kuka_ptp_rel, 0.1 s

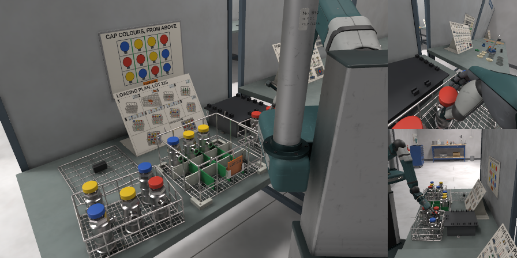R joints -2 56 108 -32 46, 654 59 897, 28 44 -85, 84 -54 0, 59, tips 15 10 124, 24 84 126, 6 83 125. Torso joints 757. Base. Camera -559 307 1443, 88 9 -46, 7 -100 -6

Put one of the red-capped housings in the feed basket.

PTP_REL {A1 -0.03, A2 -0.05, A3 0.23, A4 -0.32, A5 -0.68}
